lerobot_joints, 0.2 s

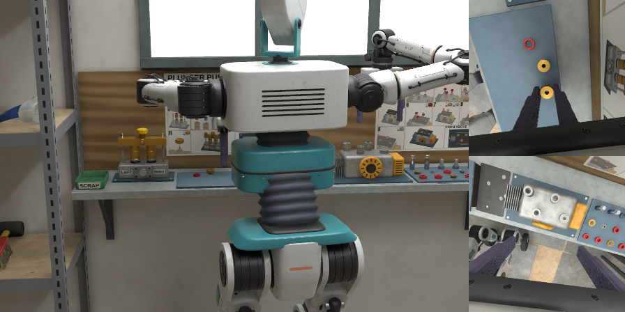R joints 13 100 7 122 -70 102 -147, 311 -401 221, 0 0 -100, 0 -100 0, 128. L joints 86 23 -91 84 -93 87 -36, 500 86 53, -1 0 -100, 99 -13 -1, 27. Torso joints 326. Base. Camera -1679 457 631, 95 -18 -25, -19 -98 -1
{"right_j1.pos": 13.0, "right_j2.pos": 100.4, "right_j3.pos": 7.4, "right_j4.pos": 121.6, "right_j5.pos": -70.2, "right_j6.pos": 101.7, "right_j7.pos": -146.9, "right_grip.pos": 100, "left_j1.pos": 86.1, "left_j2.pos": 22.6, "left_j3.pos": -91.5, "left_j4.pos": 84.4, "left_j5.pos": -92.8, "left_j6.pos": 86.7, "left_j7.pos": -35.6, "left_grip.pos": 21, "t1.pos": 326.4, "forward.pos": 0.0, "left.pos": 0.0, "turn_left.pos": 0.0}

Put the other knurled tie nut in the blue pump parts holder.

{"right_j1.pos": 13.1, "right_j2.pos": 100.3, "right_j3.pos": 7.3, "right_j4.pos": 121.6, "right_j5.pos": -70.3, "right_j6.pos": 101.8, "right_j7.pos": -146.8, "right_grip.pos": 100, "left_j1.pos": 85.6, "left_j2.pos": 22.8, "left_j3.pos": -91.7, "left_j4.pos": 84.4, "left_j5.pos": -93.4, "left_j6.pos": 86.1, "left_j7.pos": -35.5, "left_grip.pos": 0, "t1.pos": 326.5, "forward.pos": -0.1, "left.pos": 0.0, "turn_left.pos": 0.0}
